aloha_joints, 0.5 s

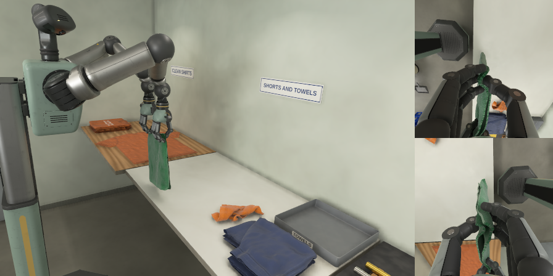R joints 121 25 -120 113 -65 19 -6, 482 -117 323, 0 -1 -100, -100 -1 0, 3, tips 0 -7 143, 23 4 144, 0 14 147, -23 7 145. L joints 122 14 -120 108 -60 22 2, 484 49 323, 1 0 -100, 100 0 1, 3, tips 0 7 143, 23 -5 145, 0 -14 147, -23 -4 144. Torso joints 865. Base. Camera -41 -1260 722, 54 79 -30, 83 -55 5
[2.125, 0.251, -2.100, 1.891, -1.047, 0.379, 0.035, 0.02, 0.000, 0.007, 0.143, 0.023, -0.005, 0.145, 0.000, -0.014, 0.147, -0.023, -0.004, 0.144, 2.112, 0.433, -2.095, 1.968, -1.140, 0.338, -0.101, 0.02, 0.000, -0.007, 0.143, 0.023, 0.004, 0.144, 0.000, 0.014, 0.147, -0.023, 0.007, 0.145, 0.865, 0.000, 0.000, 0.000]

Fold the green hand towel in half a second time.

[2.107, 0.267, -2.101, 1.868, -1.040, 0.431, -0.003, 0.00, 0.000, -0.001, 0.139, 0.023, -0.004, 0.144, 0.000, -0.003, 0.143, -0.023, -0.003, 0.144, 2.091, 0.425, -2.099, 1.934, -1.144, 0.383, -0.120, 0.00, 0.000, 0.001, 0.139, 0.023, 0.002, 0.144, 0.000, 0.005, 0.144, -0.023, 0.005, 0.144, 0.865, 0.000, 0.000, 0.000]
